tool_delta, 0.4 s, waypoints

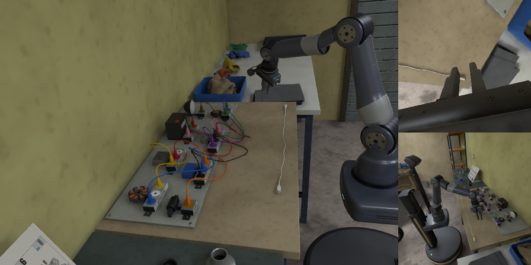R 251 550 1409, -2 91 42, -52 -37 77, 21. Base. Camera 684, -5 46 88, 99 11 0

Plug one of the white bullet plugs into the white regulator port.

R453470522496475456500 B500500500
